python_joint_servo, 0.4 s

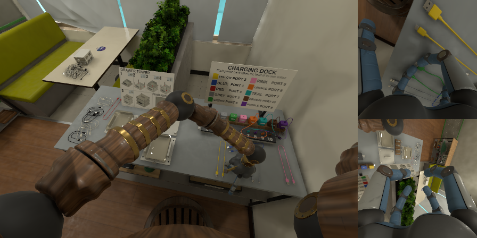R joints 48 101 -49 91 131 -91 17, 621 -128 810, 0 71 -71, 71 50 50, 56, tips 0 -38 179, 38 0 179, 0 38 178, -38 0 179. L joints -29 77 -120 77 82 -58 -3, 352 -347 1, 1 -1 -100, 43 90 0, 8, tips 0 13 163, 129 0 171, 0 -15 163, -139 0 163. Torso joints 511. Base. Head 0 54. Camera 111 -5 886, 58 0 -81, 0 -100 0
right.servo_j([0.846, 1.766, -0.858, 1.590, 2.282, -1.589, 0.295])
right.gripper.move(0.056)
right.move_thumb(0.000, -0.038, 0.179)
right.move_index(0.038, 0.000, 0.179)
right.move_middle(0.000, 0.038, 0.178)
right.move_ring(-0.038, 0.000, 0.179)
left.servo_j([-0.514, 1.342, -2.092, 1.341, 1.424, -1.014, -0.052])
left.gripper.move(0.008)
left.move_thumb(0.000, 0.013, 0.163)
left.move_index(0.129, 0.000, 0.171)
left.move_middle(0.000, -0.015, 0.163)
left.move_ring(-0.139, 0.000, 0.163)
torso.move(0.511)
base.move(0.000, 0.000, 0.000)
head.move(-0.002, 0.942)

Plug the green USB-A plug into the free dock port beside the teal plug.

right.move_thumb(0.000, -0.038, 0.180)
right.move_index(0.038, 0.000, 0.178)
right.move_ring(-0.037, 0.000, 0.179)
left.servo_j([-0.512, 1.341, -2.088, 1.339, 1.436, -1.018, -0.064])
left.gripper.move(0.000)
left.move_thumb(0.000, 0.004, 0.156)
left.move_index(0.121, 0.000, 0.175)
left.move_middle(0.000, 0.000, 0.153)
left.move_ring(-0.131, 0.000, 0.169)
head.move(-0.001, 0.943)
